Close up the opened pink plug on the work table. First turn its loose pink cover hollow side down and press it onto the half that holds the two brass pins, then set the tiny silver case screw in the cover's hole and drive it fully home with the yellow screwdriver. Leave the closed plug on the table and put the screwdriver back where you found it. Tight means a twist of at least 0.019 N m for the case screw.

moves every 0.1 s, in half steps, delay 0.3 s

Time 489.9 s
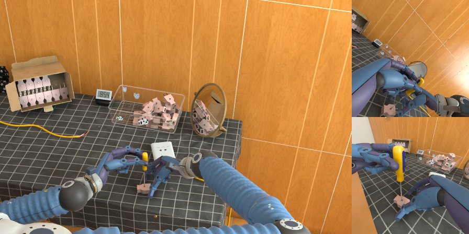C539 R491827565438577483474500596037t515504644i515578642m506535580r491531570e569744444 L486798563599501515515504401013t517473645i524445642m507445642r491471561e321831512

hold
hold
hold
hold
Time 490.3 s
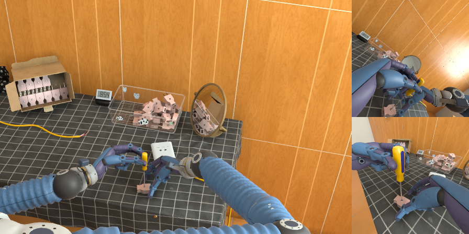C539 R491827565438577483474500596037t515504644i515578642m506535580r491531570e569744444 L485798564600501496496504400013t517473645i524445642m507445642r491471561e315826519

L499502502500512500500
L499502506500526500500
L498502508499532502500e476444561
L499500506499532502500e482444558
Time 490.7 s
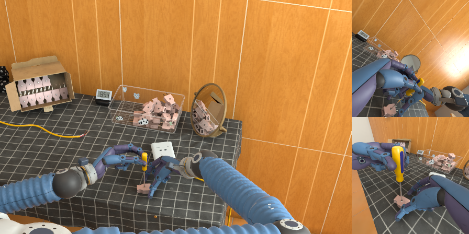C539 R491827565438577483474500596037t515504644i515578642m506535580r491531570e569744444 L485798563600501495495504400013t517473645i524445642m507445642r491471561e315825520

L499500506499532502500
L501500507500532500500
L500500509500532500500
L499500506499532502500
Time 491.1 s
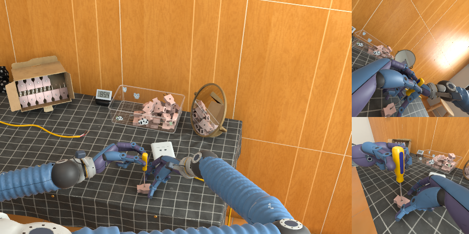C539 R491827565438577483474500596037t515504644i515578642m506535580r491531570e569744444 L486798564597501476476504403013t517473645i524445642m507445642r491471561e311816530

L499500506499530502500
L499500506499528502500
L498500504499520502500
hold
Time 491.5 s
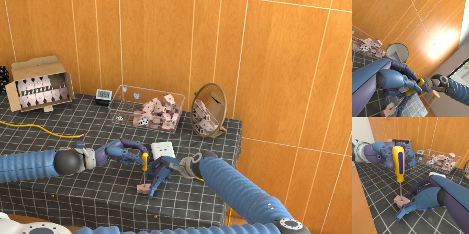C539 R491827565438577483474500596037t515504644i515578642m506535580r491531570e569744444 L486798564590501457457504410013t517473645i524445642m507445642r491471561e309801543

hold
hold
hold
L501500503500512500500
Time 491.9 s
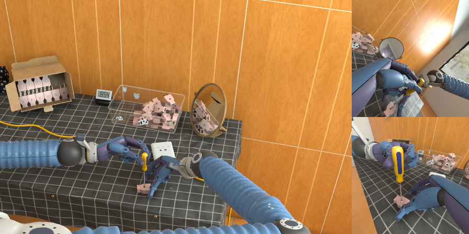C539 R491827565438577483474500596037t515504644i515578642m506535580r491531570e569744444 L486798564582501443443503418013t517473645i524445642m507445642r491471561e310791551

L502500505500524500500
L504500506500530500500
L503500504500532500500e543448531
L503500504501532503500
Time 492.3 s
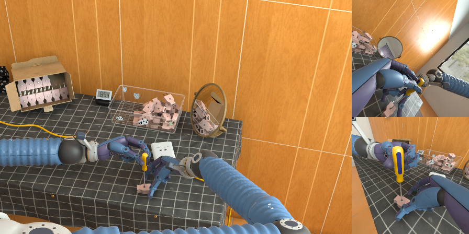C539 R491827565438577483474500596037t515504644i515578642m506535580r491531570e569744444 L486798565579501438438503421013t517473645i524445642m507445642r491471561e311789552

L502500505501532503500
L505500504500532500500
L505500503500532500500e563476512
L505500503501532503500
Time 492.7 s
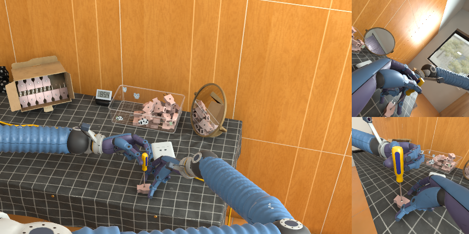C539 R491827565438577483474500596037t515504644i515578642m506535580r491531570e569744444 L486798565563501423423503437013t517473645i524445642m507445642r491471561e318778559

L503500504501530503500
L500500500502520501500
hold
hold
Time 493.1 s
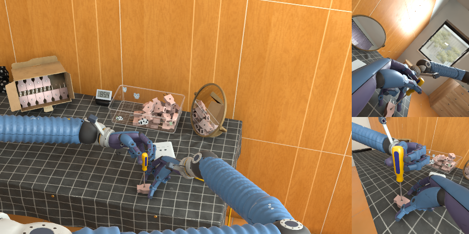C539 R491827565438577483474500596037t515504644i515578642m506535580r491531570e570744444 L487798565544501410410503456013t517473645i524445642m507445642r491471561e329771562

hold
L498500499
hold
hold
hold
